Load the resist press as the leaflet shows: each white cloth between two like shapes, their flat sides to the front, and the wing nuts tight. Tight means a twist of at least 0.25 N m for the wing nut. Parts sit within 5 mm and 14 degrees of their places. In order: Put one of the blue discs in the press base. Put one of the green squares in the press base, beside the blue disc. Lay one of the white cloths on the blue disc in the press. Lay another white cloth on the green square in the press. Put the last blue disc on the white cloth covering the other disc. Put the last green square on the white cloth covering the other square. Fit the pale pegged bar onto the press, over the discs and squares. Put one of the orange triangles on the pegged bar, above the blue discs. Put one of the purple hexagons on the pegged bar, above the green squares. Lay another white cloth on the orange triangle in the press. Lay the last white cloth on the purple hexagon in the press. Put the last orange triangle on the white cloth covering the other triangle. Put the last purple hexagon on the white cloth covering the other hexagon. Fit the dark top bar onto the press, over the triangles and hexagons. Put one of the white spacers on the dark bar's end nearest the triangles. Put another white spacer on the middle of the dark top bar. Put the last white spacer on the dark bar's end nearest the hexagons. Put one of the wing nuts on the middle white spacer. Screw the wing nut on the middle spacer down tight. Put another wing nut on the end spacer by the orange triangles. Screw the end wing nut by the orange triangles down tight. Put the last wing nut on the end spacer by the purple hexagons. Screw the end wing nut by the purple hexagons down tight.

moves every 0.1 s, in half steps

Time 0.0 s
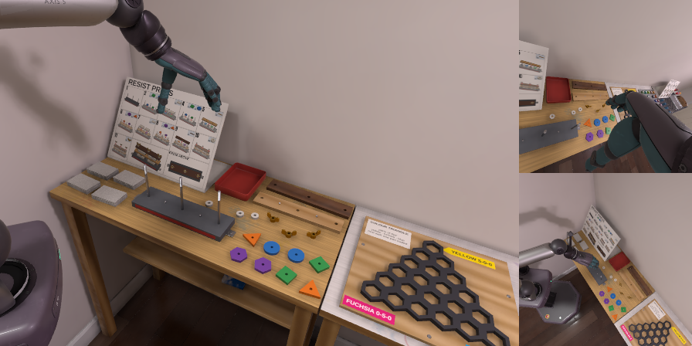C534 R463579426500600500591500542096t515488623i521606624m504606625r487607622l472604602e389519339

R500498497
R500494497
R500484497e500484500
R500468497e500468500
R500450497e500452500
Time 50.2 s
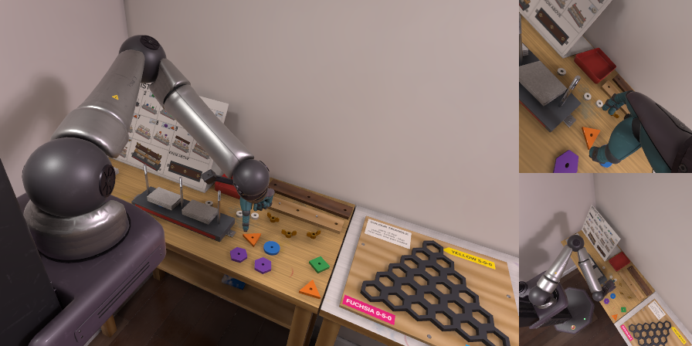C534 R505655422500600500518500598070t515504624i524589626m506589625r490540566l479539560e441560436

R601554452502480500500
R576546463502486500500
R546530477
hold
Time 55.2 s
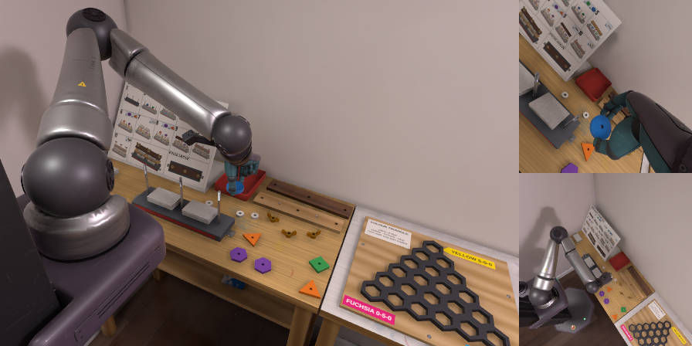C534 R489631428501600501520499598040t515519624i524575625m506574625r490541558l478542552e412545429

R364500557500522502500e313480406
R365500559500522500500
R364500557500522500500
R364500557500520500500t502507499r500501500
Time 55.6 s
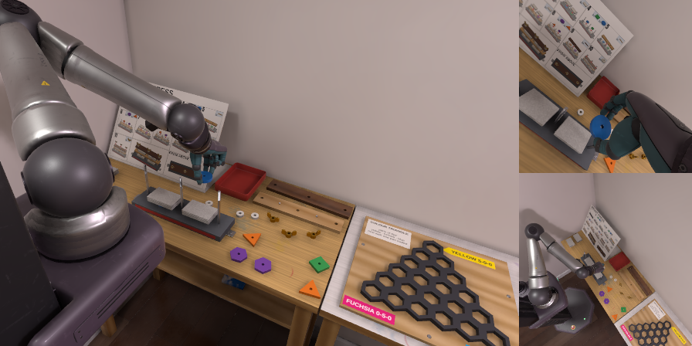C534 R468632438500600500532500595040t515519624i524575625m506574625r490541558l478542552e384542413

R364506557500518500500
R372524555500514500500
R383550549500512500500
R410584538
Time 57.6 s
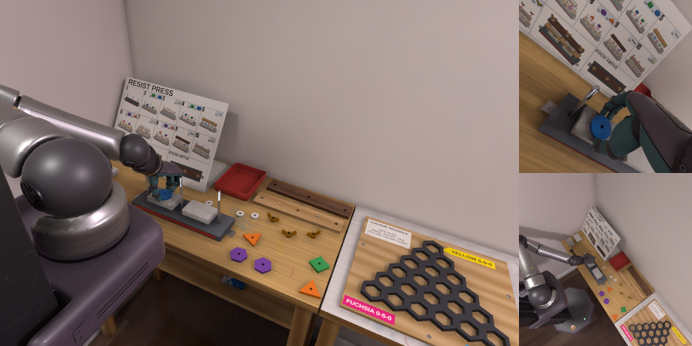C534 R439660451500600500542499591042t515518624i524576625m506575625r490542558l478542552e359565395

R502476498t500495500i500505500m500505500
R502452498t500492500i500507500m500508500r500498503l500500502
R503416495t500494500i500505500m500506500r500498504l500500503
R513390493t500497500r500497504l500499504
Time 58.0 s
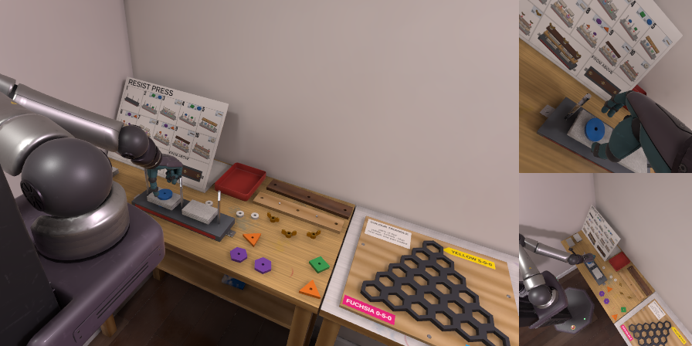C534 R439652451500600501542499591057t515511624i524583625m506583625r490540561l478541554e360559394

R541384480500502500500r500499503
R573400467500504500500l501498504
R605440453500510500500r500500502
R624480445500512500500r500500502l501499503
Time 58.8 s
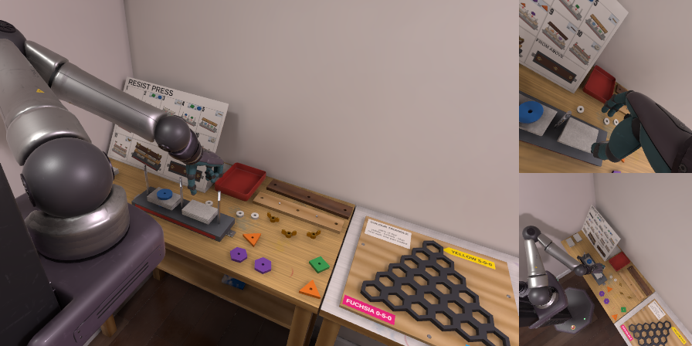C534 R471641437500600500553499585058t515510624i524583625m506583625r490540566l479539560e378551413

R636536437500526500500
R638536436500526500500
R637536439500526500500e638562581
R637536439500526500500e644562568
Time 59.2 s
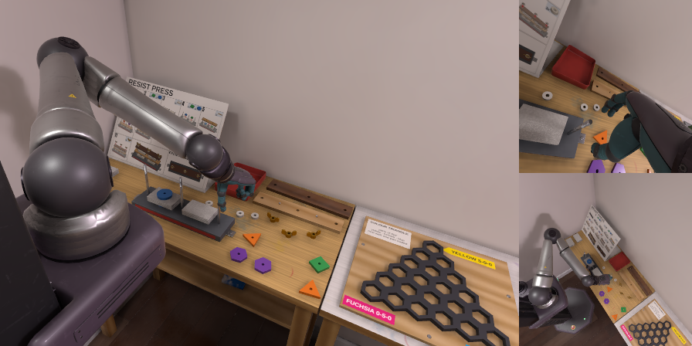C534 R491646429500600500563500577058t515510624i524583625m506583625r490540566l479539560e399561429

R636536437500526500500e643558556
R638536436500526500500e645556543
R638534436502526500500
R638536436502526500500
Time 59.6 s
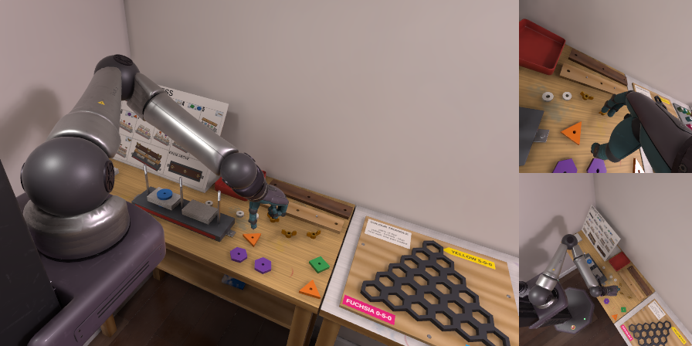C534 R515653418500600500575500566058t515510624i524583625m506583625r490540566l479539560e422570437

R636536437500524500500
R636536437500522498500
R637534439500520498500e634544486
R631534440500518498500e628546477
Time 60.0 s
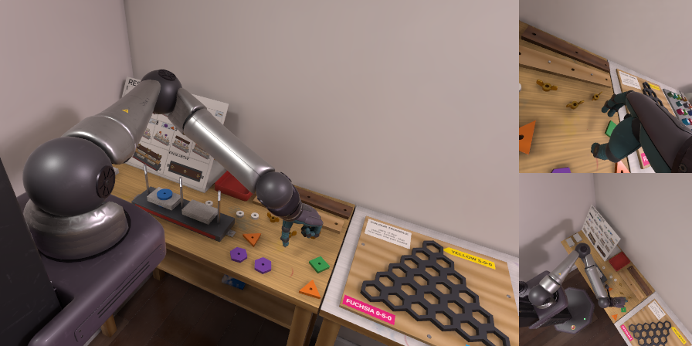C534 R537659409500600500582500557058t515510624i524583625m506583625r490540566l479539560e446576437

R614532447500514500500e611538474
R590530458500510500500e589530475
R556520473e552522484
R528510486500504498500e523516492
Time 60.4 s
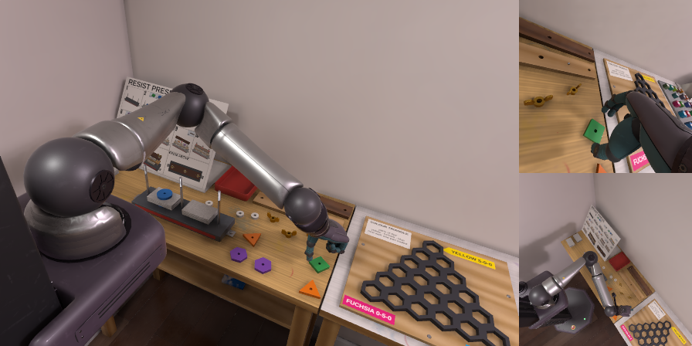C534 R551663402499600500585500552058t515510624i524583625m506583625r490540566l479539560e462581433

Re506510497
hold
hold
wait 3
R498500498
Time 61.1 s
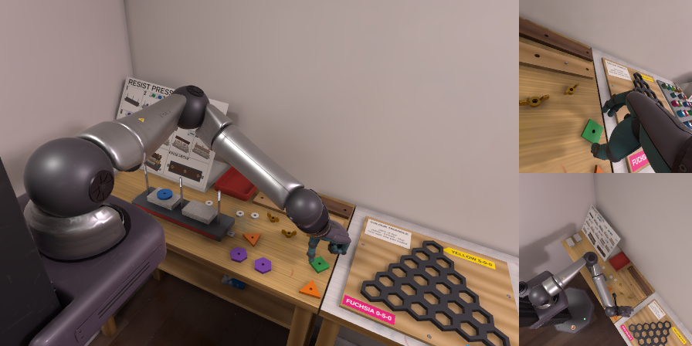C534 R551663402500600500586500552058t515510624i524583625m506583625r490540566l479539560e462583433

hold
hold
R498522498502504500500t500503500i500498500m500499500
R498544498502508500500t501508500i500496500m500497500r500501498l500500498
R498554498502510500500t500502500i500499500m500499500r500501500l500500499
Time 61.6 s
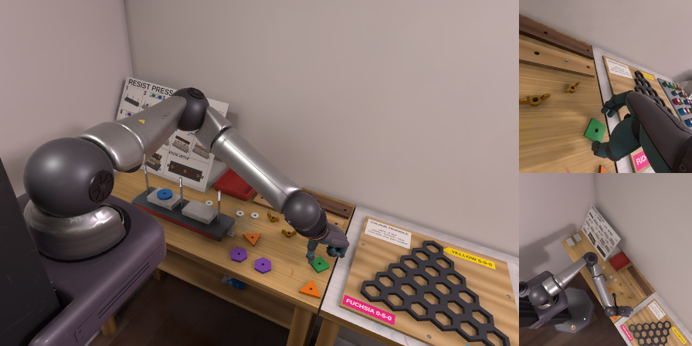C534 R551666402500600500586500550053t515514624i524581625m506582625r490540565l479539559e462584433

R498548498500508500500t500506500i500497500m500497500r500500499l500500499
R498530498t500498500i500500501m500499500r500499501l500500501
Ri500500501
R500504498i500501500r500500501
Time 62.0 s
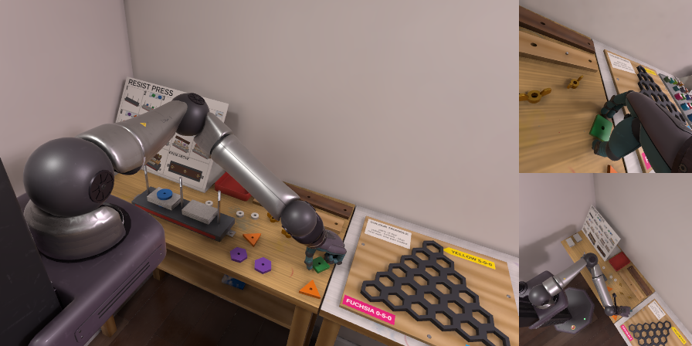C534 R551672402500600500588499547050t515515624i524580626m506580625r490540566l479539560e462587433

hold
Rt500498500
Rt500497500
Rt500511500i500488500m500488500
hold
Rt500502500i500499500m500501500
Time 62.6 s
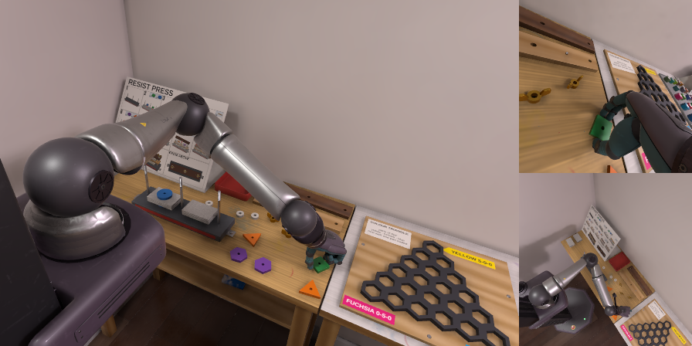C534 R551672402500600500588500547037t515519625i524571626m506571625r490540566l479539560e462587432

Rt500507499i499500499m500500499r500500498l500500499
Rt500508499i499498499r500500497l501500497
Rt500509499m500496500r500500497
Rm500497500r500500497l501501497
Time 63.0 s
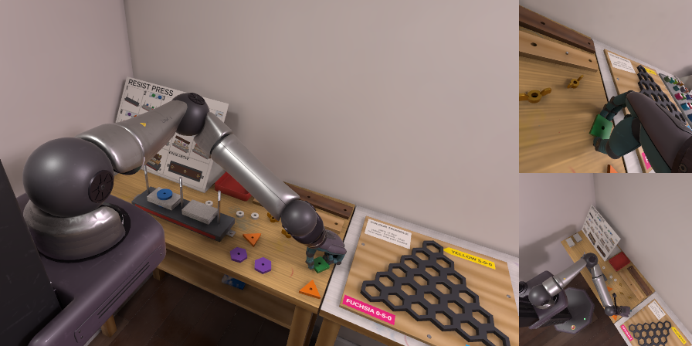C534 R551672402500600500588500547037t515520624i523572625m506573625r490540564l479539558e462587432

Ri500497500r500500497
R500500498t501508499m500497499r500500497l500500498
R500490498r500500497l500500498
R500480498i500497499r500501498l500500498
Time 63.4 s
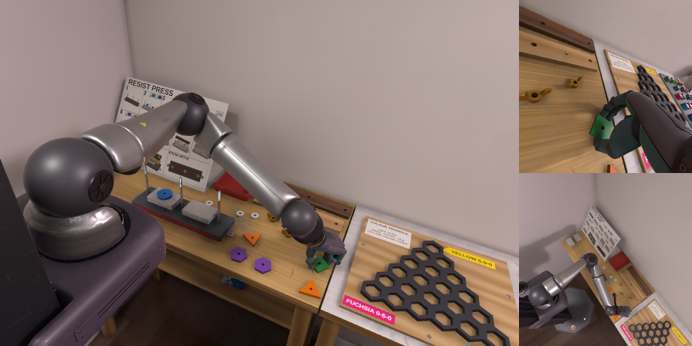C534 R551672402500600500588500547036t515521624i524572625m507572625r490540560l479540555e462587433

R500462498
R500452498i500496499m500496499r500501499l500501499
R500460500
R500476498r499501499l500501499
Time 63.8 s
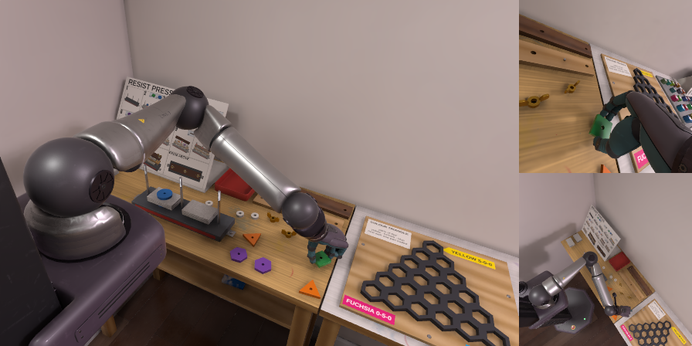C534 R551666402500600500588500547036t515521625i524572625m507572625r490541558l479541553e461583433

hold
hold
R500498498
hold
R496482501
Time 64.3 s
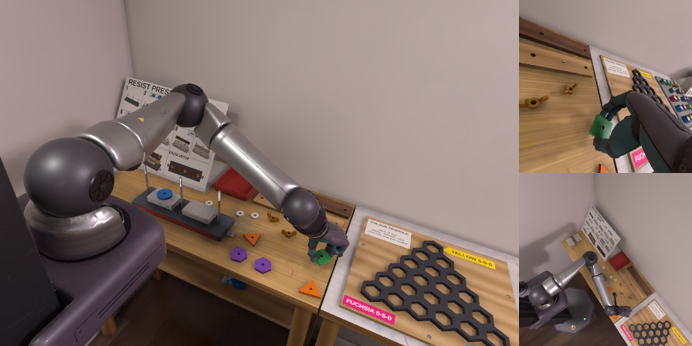C534 R551665402500600500588500547036t515521625i524572625m507572625r490542558l478541552e461582433

R490452502
R470426512500496500500
R437414524500490500500e434444517
R406420539500482500500e404448521
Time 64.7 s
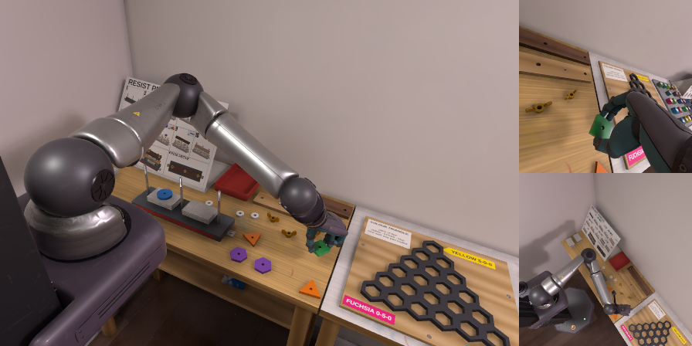C534 R549658403500600500588499548036t515521625i524572625m507572625r490542558l478541552e457575435

R381434548500476500500e385452518
R369444552500472500500e376456512
R366452555500468500500e371458505
R364456555500466502500e367460497
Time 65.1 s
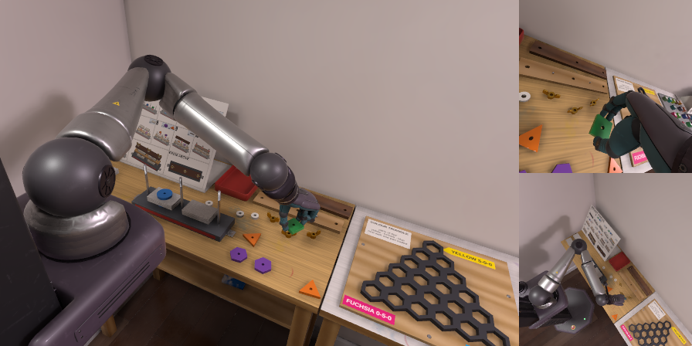C534 R528646412501600500580499561036t515521625i524572625m507572625r490542558l478541552e438568437

R364456555500464502500
R364456555500462502500
R364456555500462502500
R364456555500462502500e361456456
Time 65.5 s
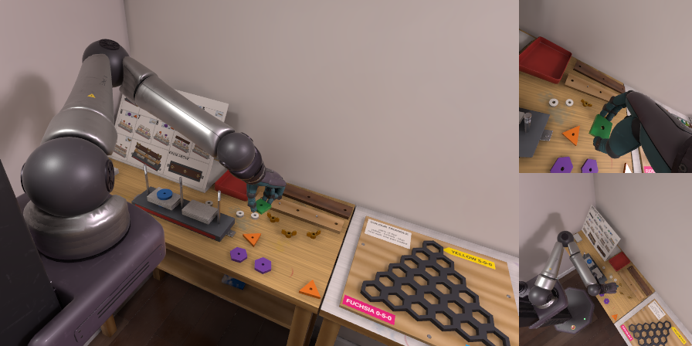C534 R509640420501600500568499574036t515521625i524572625m507572625r490542558l478541552e416561435

R366456555500464502500e359460444
R366458555500466500500
R364462555500470500500
R369484552500474500500
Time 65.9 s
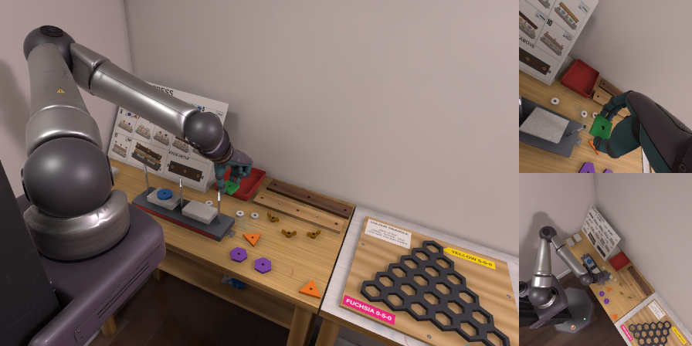C534 R485632430501600500550499586036t515521625i524572625m507572625r490542558l478541552e393554424

R379520548500482502500e387502420
R403566537500488502500e414540447
R437606524e450580481
R467624510e476600505
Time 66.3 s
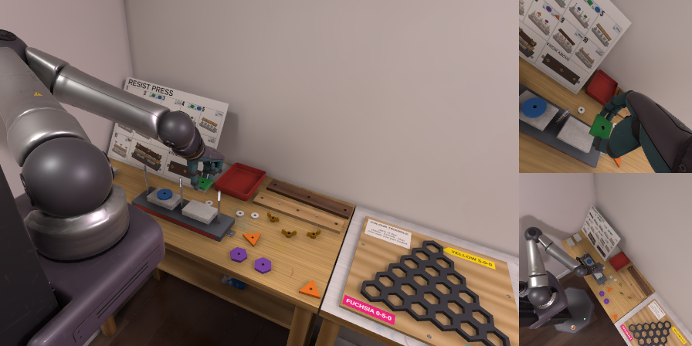C534 R468639438501600500543500590036t515521625i524572625m507572625r490542558l478541552e377558414

R488626502
R498604498
R499576496
R501544496
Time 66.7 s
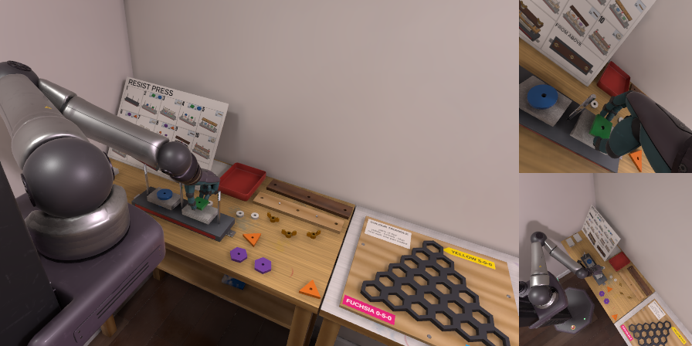C534 R466657438500600500543500590036t515521625i524572625m507572625r490542558l478541552e377572417

R502522498
R502508498
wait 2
Rt501506499i499497500m500497499
R502498498t500502500i500499500m500499500
Rt500499500i500501500m500501500
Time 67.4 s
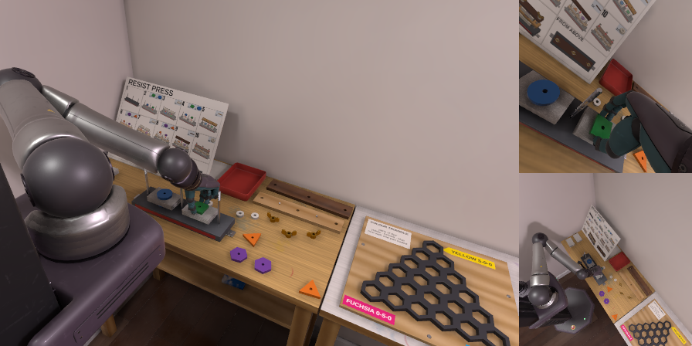C534 R466660438500600500543499590037t515521625i524572625m507572625r490542558l478541552e377575417

Rt500497500i500503500m500503500
Rt500495500i500505500m500505500
R500496498t500484500i500516500m500516500r500500502l500498502
R500480498t500479500i500521500m500521500l501498503
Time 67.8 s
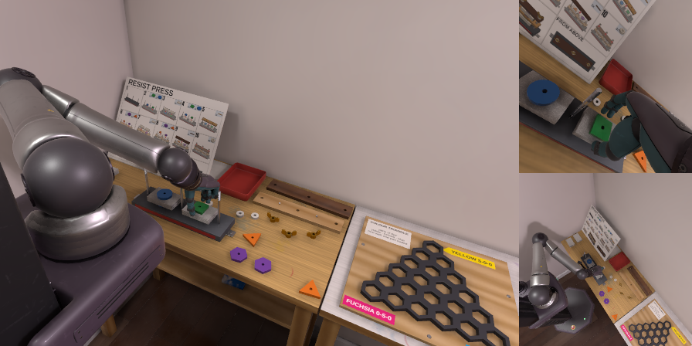C534 R466660438500600500543499590060t515509625i524584626m507584625r490542559l478540553e377575417

R500456498r500499506l501498503
R502422498l501500505
R502392498r500499505l500500504
R504370497r500500502
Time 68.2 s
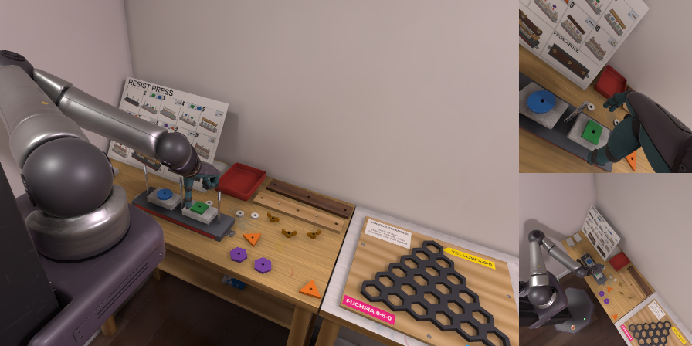C534 R466647438500600501543499590084t515497625i524596625m507596625r490540565l479539559e376566416

R512364498r500500502l500500501e500390469
R541382502r500500501e530414496
R575414510
R605466516
